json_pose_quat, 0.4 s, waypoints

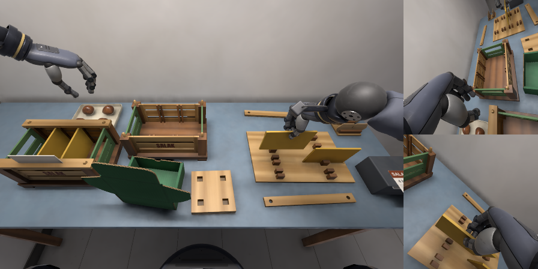R 469 -274 179, -8 -1 -100, 99 9 -8, 2, tips 15 38 125, 21 56 124, 5 54 122, -12 66 122, -27 68 110. L 540 340 285, 0 0 -100, -54 84 0, 24, tips 15 -27 124, 21 -67 126, 4 -66 125, -12 -67 122, -27 -69 109. Base. Head 0 52. Camera 125 0 607, 62 0 -78, 0 -100 0
{"right": {"position": [0.469, -0.274, 0.179], "rotation": [0.028, -0.676, -0.736, 0.032], "gripper": 0.002, "thumb": [0.015, 0.038, 0.125], "index": [0.021, 0.056, 0.124], "middle": [0.005, 0.054, 0.122], "ring": [-0.012, 0.066, 0.122], "little": [-0.027, 0.068, 0.110]}, "left": {"position": [0.540, 0.340, 0.285], "rotation": [0.002, -0.283, 0.959, -0.002], "gripper": 0.024, "thumb": [0.015, -0.027, 0.124], "index": [0.021, -0.067, 0.126], "middle": [0.004, -0.066, 0.125], "ring": [-0.012, -0.067, 0.122], "little": [-0.027, -0.069, 0.109]}, "base": [0.000, 0.000, 0.000], "head": [-0.001, 0.901]}

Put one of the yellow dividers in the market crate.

{"right": {"position": [0.489, -0.204, 0.263], "rotation": [0.025, -0.558, -0.828, 0.038], "gripper": 0.001, "thumb": [0.015, 0.048, 0.122], "index": [0.021, 0.052, 0.122], "middle": [0.005, 0.050, 0.120]}, "left": {"position": [0.541, 0.340, 0.285], "gripper": 0.023, "index": [0.022, -0.066, 0.125], "middle": [0.004, -0.065, 0.125], "ring": [-0.012, -0.068, 0.122], "little": [-0.027, -0.070, 0.109]}, "head": [0.001, 0.901]}
